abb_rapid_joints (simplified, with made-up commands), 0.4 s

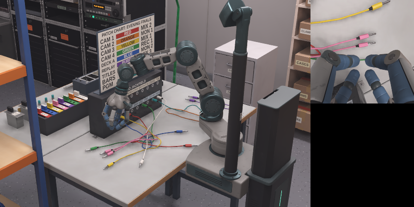R joints 29 -68 20 95 -12 51 25, 528 245 985, 9 25 -97, 90 40 18, 21, tips 0 -20 157, 21 0 157, 0 20 157, -20 0 157. Torso joints 580. Base. Camera -863 1605 2016, 58 -69 -43, -77 -64 0
MoveAbsJ [29.3,-68.1,20.1,94.8,-12.4,51.3,24.7], v10, fine, tool0;
g_MoveTo 21.5;
Set_thumb [0.0,-20.0,157.0];
Set_index [20.7,0.0,157.3];
Set_middle [0.0,20.4,157.5];
Set_ring [-20.2,0.0,157.4];
Set_torso [579.8];
Set_base [0.0,0.0,0.0];

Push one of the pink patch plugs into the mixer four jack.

MoveAbsJ [30.7,-69.3,20.3,96.9,-13.1,46.5,24.0], v30, fine, tool0;
g_MoveTo 21.6;
Set_thumb [0.0,-19.8,157.4];
Set_index [20.1,0.0,157.8];
Set_middle [0.0,20.2,157.7];
Set_ring [-20.3,0.0,157.8];
